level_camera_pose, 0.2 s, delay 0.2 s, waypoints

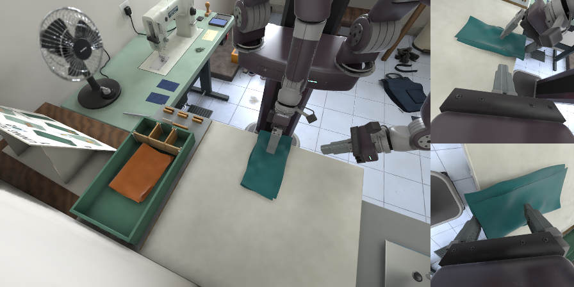R 184 647 415, -18 89 -42, -36 -45 -81, 91. L 320 573 340, -76 62 20, 25 -1 97, 0. Base. Camera 657, -3 84 54, 100 4 0
R546662354482589458464455419091 L580643335424562520525499597000 B500500500

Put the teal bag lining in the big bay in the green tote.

R545655352
